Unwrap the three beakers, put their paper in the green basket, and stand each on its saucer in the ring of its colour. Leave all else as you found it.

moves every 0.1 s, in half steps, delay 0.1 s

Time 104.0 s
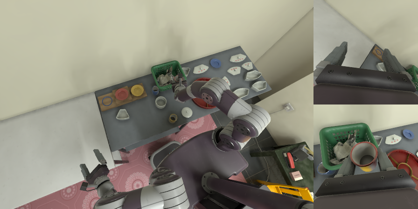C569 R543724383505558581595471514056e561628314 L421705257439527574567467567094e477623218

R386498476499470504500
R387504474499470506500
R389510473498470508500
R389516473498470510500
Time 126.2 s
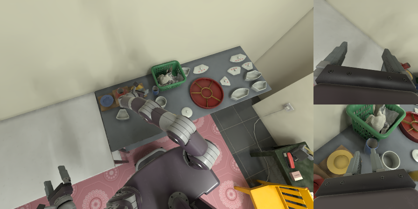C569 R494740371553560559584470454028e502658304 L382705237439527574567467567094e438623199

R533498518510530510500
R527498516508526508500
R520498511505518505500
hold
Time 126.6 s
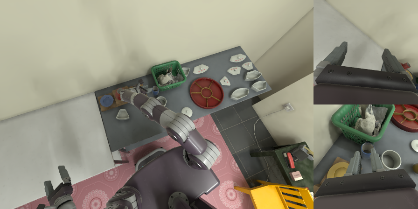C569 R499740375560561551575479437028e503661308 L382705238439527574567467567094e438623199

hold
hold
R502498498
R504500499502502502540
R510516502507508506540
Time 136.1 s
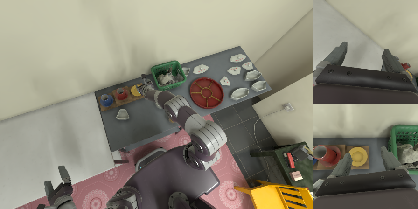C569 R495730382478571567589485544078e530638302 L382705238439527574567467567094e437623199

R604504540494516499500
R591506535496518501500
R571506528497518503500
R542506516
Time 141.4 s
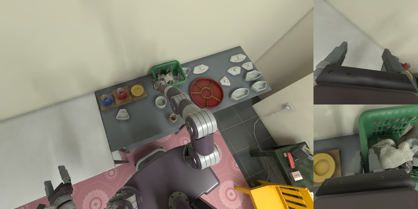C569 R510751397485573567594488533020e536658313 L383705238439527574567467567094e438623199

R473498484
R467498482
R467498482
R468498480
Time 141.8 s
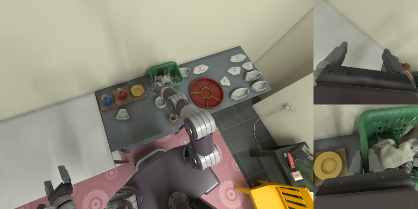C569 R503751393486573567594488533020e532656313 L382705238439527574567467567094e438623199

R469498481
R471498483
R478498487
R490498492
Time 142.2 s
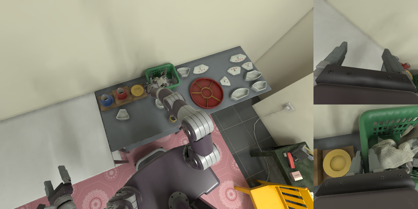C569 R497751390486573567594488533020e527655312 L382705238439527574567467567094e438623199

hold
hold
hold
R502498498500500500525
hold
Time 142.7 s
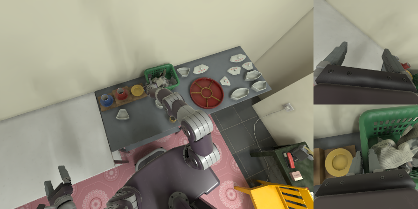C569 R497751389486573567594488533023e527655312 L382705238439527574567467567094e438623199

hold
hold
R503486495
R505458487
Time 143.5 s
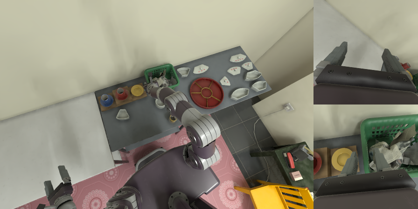C569 R499736384485572568592486536045e532639304 L382705237439527574567467567094e437623199

R571470440505478485500e554464442
R580488434505476487500
R581502430506478491500
R580510428505478495500
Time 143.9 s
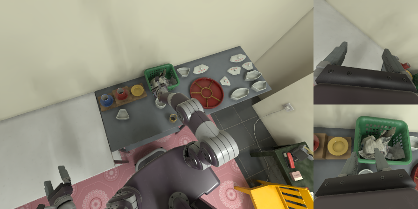C569 R515730370481570568583475549045e543632293 L382705237439527574567467567094e437623199

R576512427503478497500
R575514423502480498500
R569514421504482499500
R566516416504482499500
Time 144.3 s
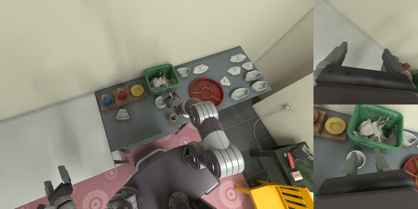C569 R531732354471569567574472561045e553628291 L383705237439527574567467567094e437623199

R563518412502484500500
R556520408502486502500
R548522404501488504500
R542522403499488506500
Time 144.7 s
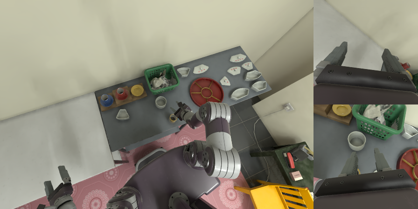C569 R543736334462567564566471569045e567629292 L383705237439527574567467567094e437623199

R537522408499490506500
R530518421499494504500
R520512441499496504500
R509506471
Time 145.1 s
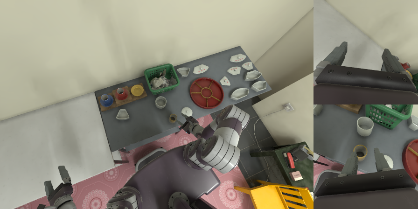C569 R550739316456565562563473573045e584634286 L383705237439527574567467567094e437623199

hold
hold
hold
R500500500
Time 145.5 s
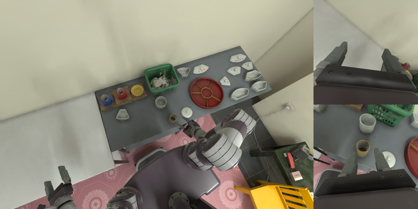C569 R551740314455565562563474573045e585634285 L383705237439527574567467567094e437623199

R500502500500500500533 Le510504502
R495514505497506505500
R487528511491512512500e499534533
R482540516488518518500e503550558
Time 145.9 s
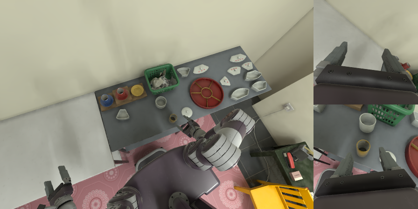C569 R550742315455565562566477572078e585638289 L383705237439527574567467567094e439624199

R479548520485520519500e498560565 Le494496499
R478554524485520519500
R475554527488518516500e473568566 Le494500499
R473552527493512511500
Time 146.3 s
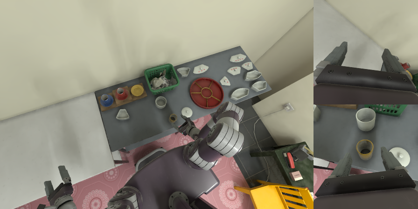C569 R545753320454565561577495563078e581652303 L383704237439527574567467567094e438623199

R475550527497506505500
R477544528498504502500
R480538524
R488522516e480526524
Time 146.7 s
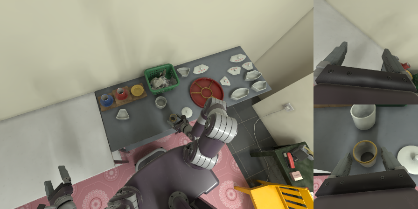C569 R540764326455565561580500560078e572662310 L383705237439527574567467567094e438623199

hold
hold
hold
R500500498500500500460
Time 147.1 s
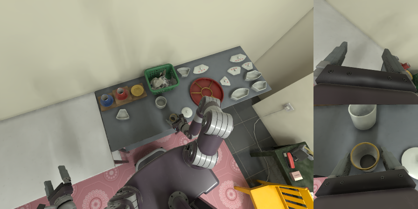C569 R539766327455565561580500559078e571663312 L383705238439527574567467567094e438623199

R500500500500500500460
R500498500500500500460
R502498500500500500490
R502496500502500500490
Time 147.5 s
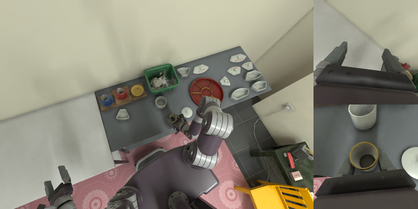C569 R539766327455565561580500559057e571663312 L383705237439527574567467567094e438623199

R498472502502500498490
R492444506503500497500
R478430526507498489500
R461428545512496482500
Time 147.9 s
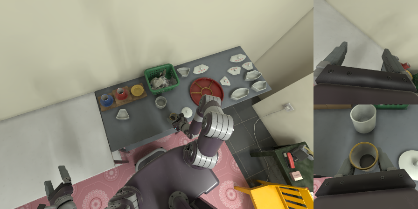C569 R538758328457565562580497559057e565652313 L383705238439527574567467567094e438623199

R445432553515498479500
R436440555513502478500
R427450551510512484500
R422464546507522489500
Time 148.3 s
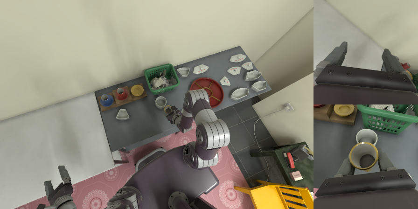C569 R526745340468565568579478558057e539637308 L382705238439527574567467567094e438623199

R417478543503528495500
R414490538500532502500
R412502537498534510500
R411514539496532516500
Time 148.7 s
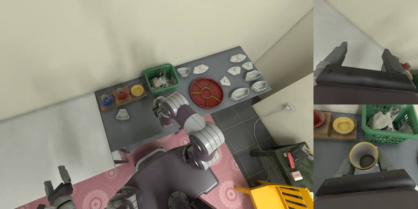C569 R508741350485565575589476539057e519635300 L382705237439527574567467567094e438623199

R417524539495526521500
R428530539496520528500
R441530536496516526500
R457524527497512522500
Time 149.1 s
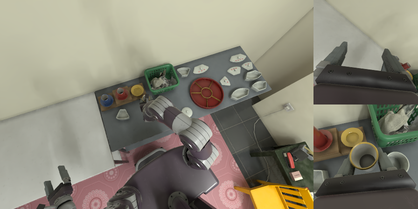C569 R490747358489565575597492521057e510644301 L382705237439527574567467567094e438623199

R478512516499506514500
R495504505
R504500501
hold
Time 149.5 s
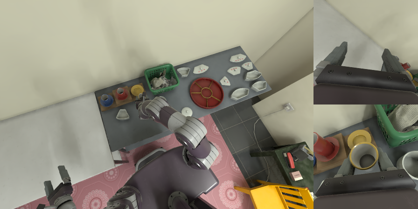C569 R485750361487565575599500517057e509647302 L382705237439527574567467567094e438623199

hold
hold
hold
R504498501
hold
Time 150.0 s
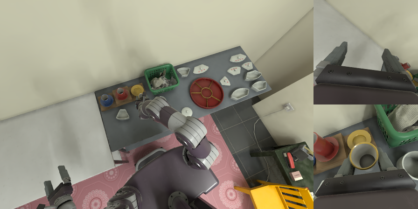C569 R485750361487565575599500517057e509647302 L382705238439527574567467567094e438623199

hold
R490500524
R478502552
R473504566
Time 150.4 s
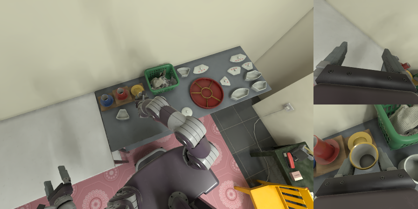C569 R482751367487565575599500517057e509649305 L382705237439527574567467567094e438623199

R470502571
R470506569
R474510562
R483520539
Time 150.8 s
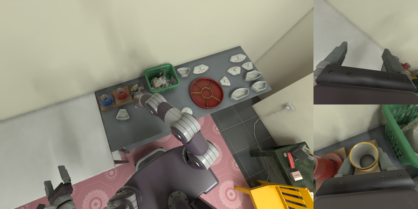C569 R475753384487565575599500517057e508657311 L382705238439527574567467567094e438623199

R494528517
R501526504
R504524499500498500500
R503516497
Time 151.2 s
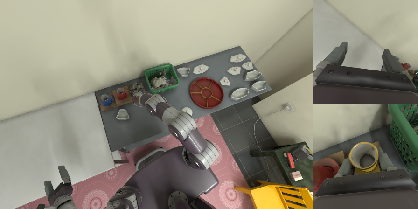C569 R474759385487565575598500517057e508664313 L382705237439527574567467567094e438623199

hold
R502498498
hold
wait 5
R502498498500500500525
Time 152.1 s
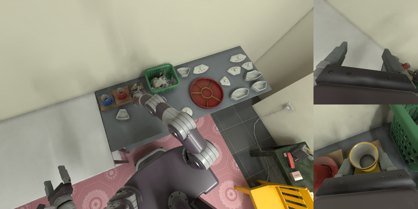C569 R474760385487565575598500518058e508665313 L382705237439527574567467567094e438623199

hold
hold
R502498498
R505488489
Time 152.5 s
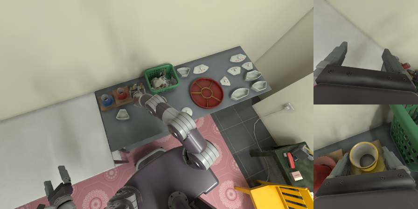C569 R474760385487565575598500518082e508664313 L382705237439527574567467567094e438623199

R507468471
R510450457500502502500
R511442449
R519444445
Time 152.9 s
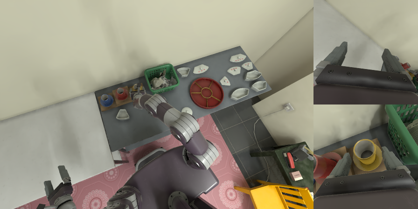C569 R475751376486565575598501517082e508653308 L382705237439527574567467567094e438623199

R531448437
R542452434
R550454431
R549460435e520442468
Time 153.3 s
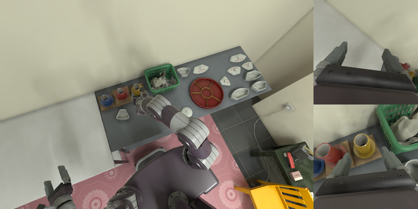C569 R485739360486565575598501518082e512638300 L382705237439527574567467567094e438623199

R543466446e514452474 Le506502501
R530478466
R516492485
hold
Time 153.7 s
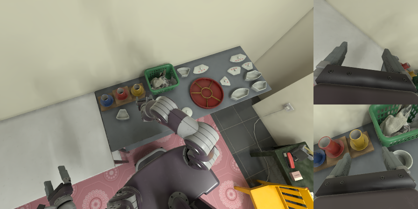C569 R490735354486565575598500517082e514632296 L382705237439527574567467567094e439624199

hold
hold
hold
hold
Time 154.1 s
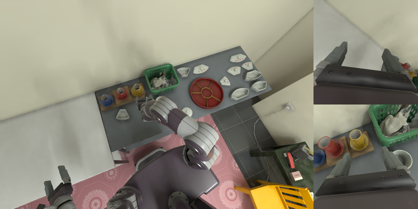C569 R489735354487565575599500517082e514632296 L382705237439527574567467567094e439624199

hold
hold
hold
hold
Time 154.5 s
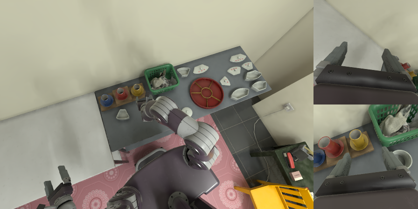C569 R489735354487565575599500517082e514632296 L382705237439527574567467567094e439624199

hold
hold
hold
hold
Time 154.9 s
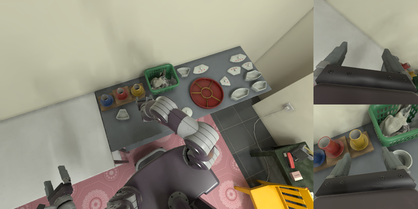C569 R489735354487565575599500517082e514632296 L382705237439527574567467567094e439624199

done
